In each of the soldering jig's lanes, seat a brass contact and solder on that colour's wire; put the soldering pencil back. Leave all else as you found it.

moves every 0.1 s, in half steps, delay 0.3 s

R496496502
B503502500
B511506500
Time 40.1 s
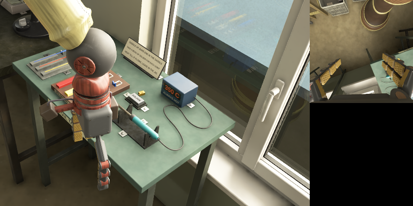C541 R480656379500600500460500592132e412509389

R499498503 B519510500
B522512500
B519511500
hold
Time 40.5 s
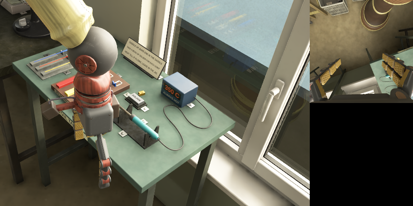C541 R481656381500600500460500592132e413509391

hold
hold
hold
hold
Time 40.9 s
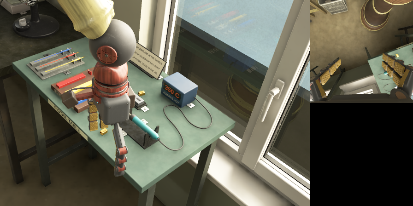C541 R487657388499600499460500592132e418509398

hold
hold
hold
hold
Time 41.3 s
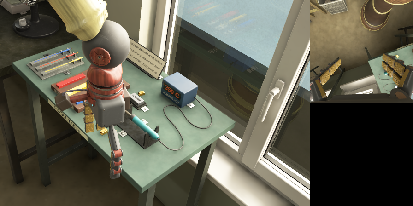C541 R486656386499600500460500592132e418509397

hold
hold
R497504513500498500460
R495512527500496500460
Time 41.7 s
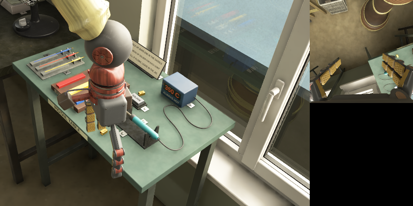C541 R486656387499600500460500592132e418509397

R494524550500492500460
R492534569500490500500
R489544586500486500500
R489550595501484497460
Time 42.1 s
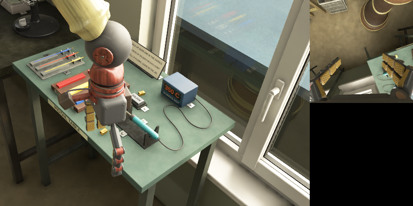C541 R486658390499600500459500591132e419509398

R490552597501484497460
R487552596502484499460
R487550596502484499460
R490550597502484499460
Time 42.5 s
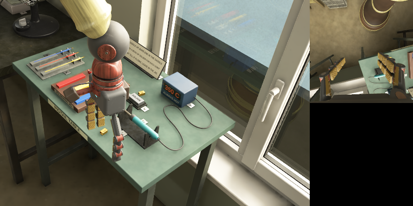C541 R485668408500600499450500586105e423513406

R491550596502484499460
R490552597502486499460
R489552595502486499466
R491552594504484498500
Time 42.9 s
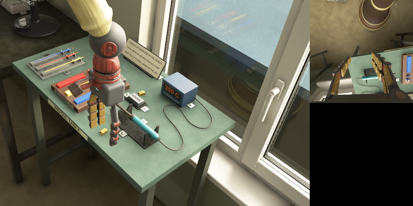C541 R482680427499600499440501580068e429519417

R490554592504484498500
R491556589502484499500
R491554580502486499500
R493550568502490499500
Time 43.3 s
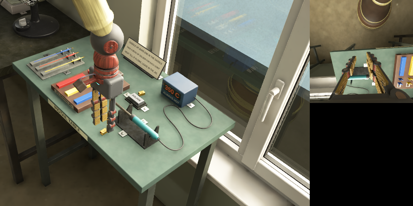C541 R480691447500600499432501573032e434528430

R495538545502494499500
R498526523504496498500
R499510507
hold
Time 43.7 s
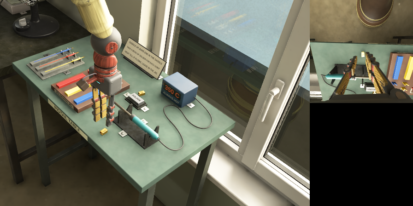C541 R479703463500600498426501567030e437538442

hold
hold
hold
hold
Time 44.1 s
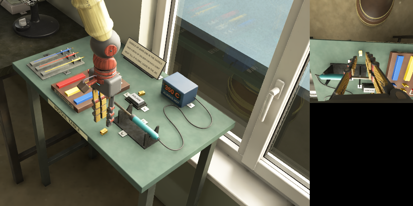C541 R479705465500600500425500566030e438541445

R500496496
R500494496
hold
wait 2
R499506498501500502492
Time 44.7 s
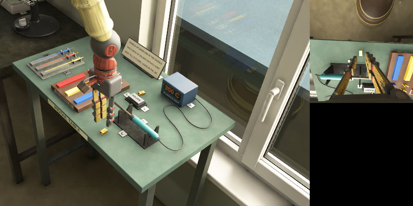C541 R479705465500600500425500566030e438541444

R501518497
R503534496
R504540498500498500500
R502536499
R499524498
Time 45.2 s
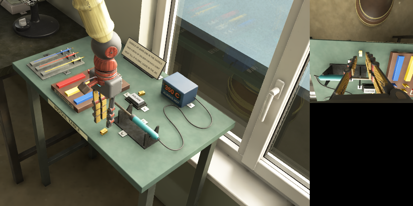C541 R479707465500600500425500566030e439543445

R498510496
hold
hold
hold
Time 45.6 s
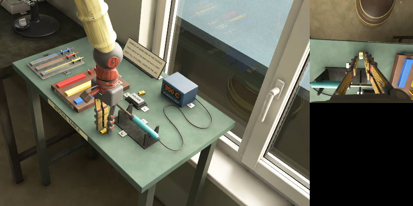C541 R480715465499600500425500566022e442549446

R499498498500500500478
hold
hold
hold
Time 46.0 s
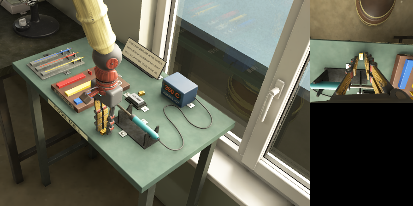C541 R480715465500600500425500566022e442550446

hold
hold
hold
hold
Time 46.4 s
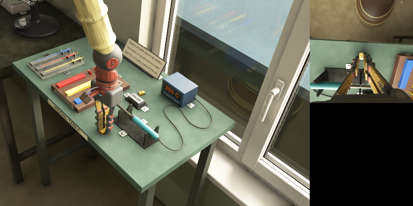C541 R480715465499600500425500566013e442550446

hold
hold
R499482498
R498466501
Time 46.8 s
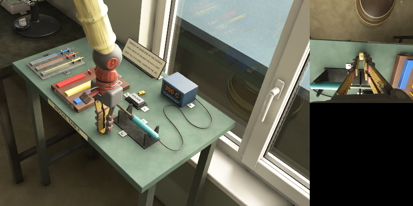C541 R480715465499600500425500566012e442550446

R501438506
R502418517500502500500
R504416545
R508432574498504501500
R512462597498506501500
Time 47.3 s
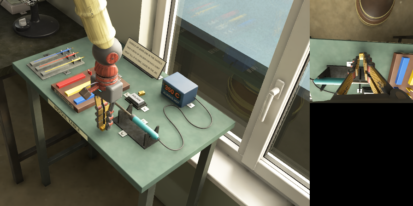C541 R479709466500600500425500566012e440545445

R516484608501506502500
R512496610503506501500
R512496610502506499500
R511494608502506499500
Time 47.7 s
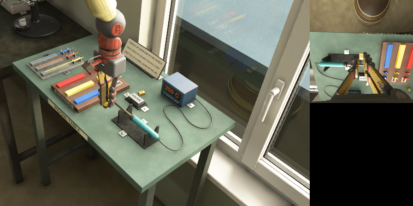C541 R481696479500600499427501568012e434538451

R511496608502506499500
R513506607
R511522599504504498500
R509540572504504500500
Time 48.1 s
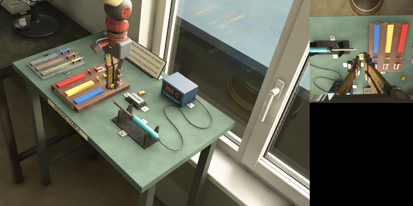C541 R484696503499600498429501571012e433544463

R504548540
R500542513
R500526500
R500510496
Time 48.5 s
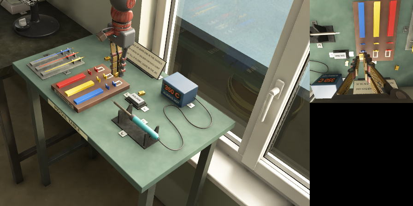C541 R486700523499600499432500573012e433555473

R497502495
hold
hold
R501502497
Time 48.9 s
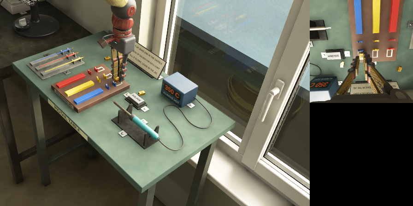C541 R487707525499600500432499573012e434561475

R503506496
R500508496499500498500
R500506496
R498504496
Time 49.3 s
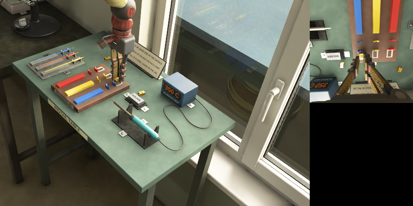C541 R487708525499600500432499573012e435561475

R499504498
hold
hold
R499498498500500500510
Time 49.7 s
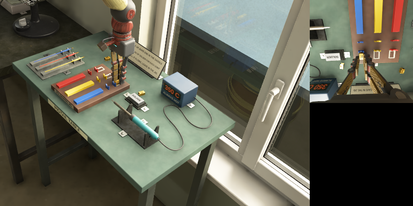C541 R487710525500600500432500573012e435563476

R499498498500500500507
hold
hold
hold
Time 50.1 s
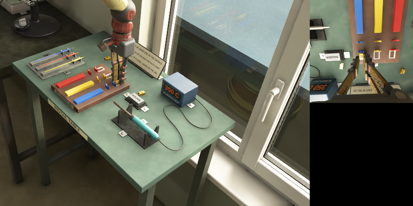C541 R487710525500600499432500573012e435564476

hold
R498496496
hold
hold
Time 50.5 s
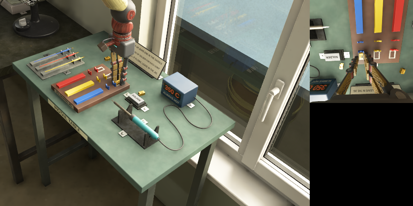C541 R487711525500600499432500573019e435564476

hold
hold
R496496496
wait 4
R499486498
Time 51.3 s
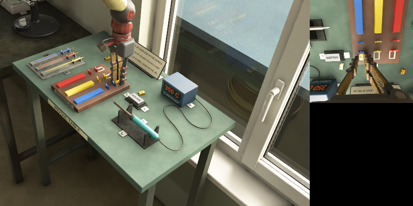C541 R487710525500600500432500573019e435563476

R503472496
R514458493500504500500
R531456487500510500511
R558468478501518502500
R582482471501524502500
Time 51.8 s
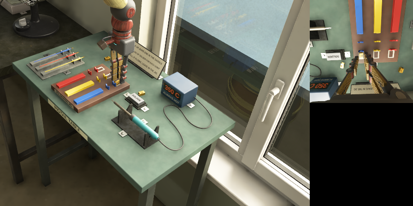C541 R487707525500600499432500573019e435562475

R586498466500526500500
R575506472499522498500
R547510481501514497500
R524512490502508499500
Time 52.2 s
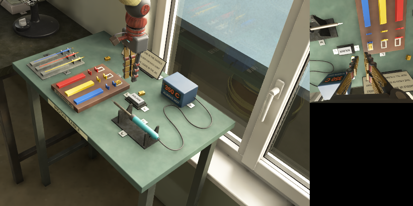C541 R500702520499600500443500582019e439562471

hold
R500500496
R498496496499500498500
hold
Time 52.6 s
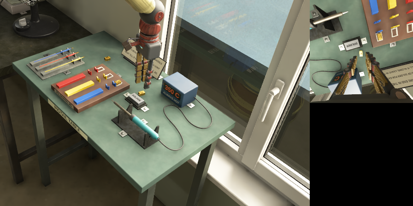C541 R510706518499600500451500587030e445568469

hold
hold
hold
R499504498502500499492
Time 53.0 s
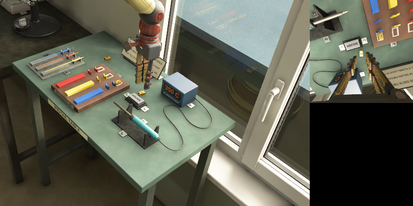C541 R510706517500600499451500587030e445568469

R499514498
R501530497
R502540499
R501536497
R499522498
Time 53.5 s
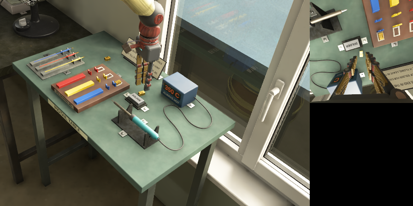C541 R510708518500600500451500587030e445570469

R498506496
R496500497
hold
hold
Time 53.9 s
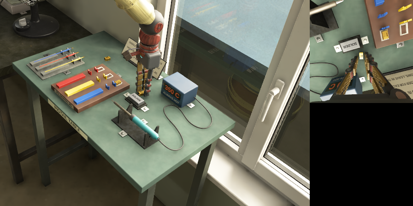C541 R510715518500600500451500587022e446576470

R499496498500500500478
hold
hold
hold
hold
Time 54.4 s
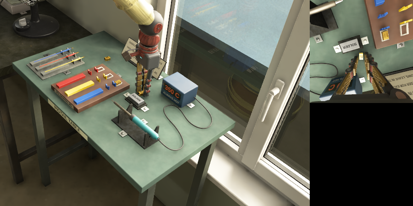C541 R510715518500600500451500587022e446576470

R498496496
hold
hold
hold
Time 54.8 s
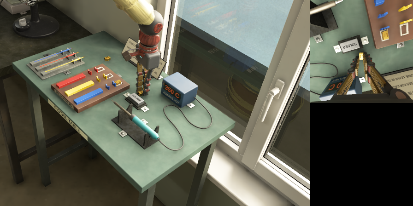C541 R510715518500600500451500587013e446576470

hold
R498484496
R496470497
R488450504500498500500
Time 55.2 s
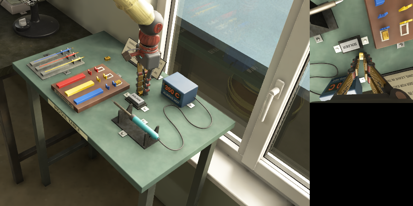C541 R510715518500600500451500587012e446576470

R474442511500494500500
R451444527500490500500
R426460536498486501500
R413478545498482501500
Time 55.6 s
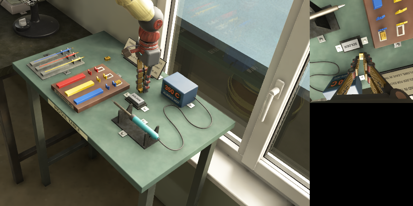C541 R509711518500600500451500587012e445572469

R409492547501482502500
R411500546501482502500
R419502540501484502500
R437508531501486502500
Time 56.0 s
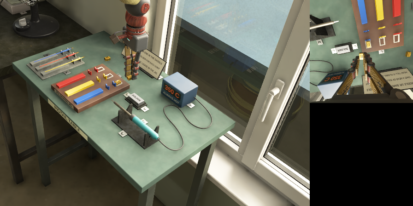C541 R496702525501600500443501582012e437562474

R460514518501492502500
R481518507
R494516501
R498508496
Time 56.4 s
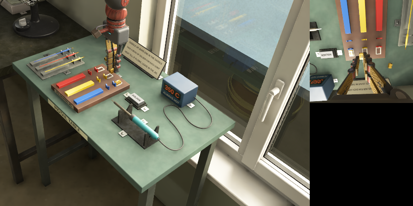C541 R480704534500600500433500575012e429559479

R498500496
hold
hold
R498500496500498500500
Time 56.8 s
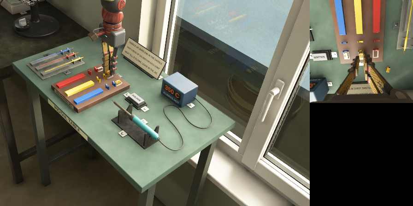C541 R478708535499600500432500574012e429562481

R498506496
R498508496
R499506498501500497500
R499504498
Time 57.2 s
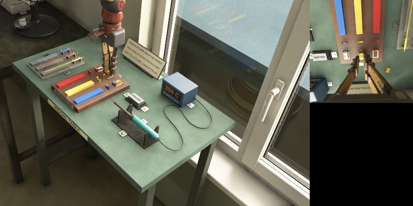C541 R477708535499600500432500573012e429562481

R498504496
hold
hold
R498498496500500500510
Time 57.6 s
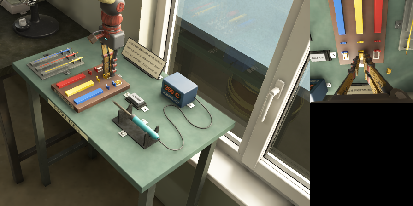C541 R478710535500600500432500573012e429563481

R498498496500500500507
hold
hold
hold
hold
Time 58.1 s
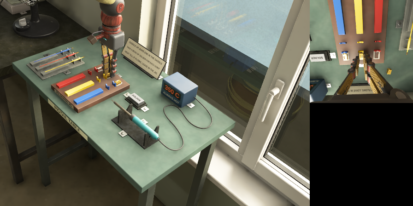C541 R478710535500600500432500573012e429564481

hold
hold
R499486498
R498474501
R497460513500502500500
